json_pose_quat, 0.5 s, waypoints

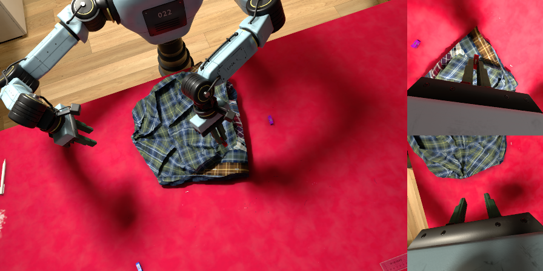R 434 -340 209, 5 39 -92, 99 6 9, 40. L 554 31 145, 34 14 -93, 38 -92 0, 10. Camera 990 -78 1108, -43 6 -90, 32 94 -9
{"right": {"position": [0.434, -0.340, 0.209], "rotation": [0.116, -0.663, -0.720, -0.167], "gripper": 0.040}, "left": {"position": [0.554, 0.031, 0.145], "rotation": [0.037, -0.963, -0.191, -0.186], "gripper": 0.010}}

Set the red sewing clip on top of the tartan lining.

{"right": {"position": [0.435, -0.340, 0.209]}, "left": {"position": [0.468, -0.058, 0.141], "rotation": [0.037, -0.963, -0.191, -0.185], "gripper": 0.000}}
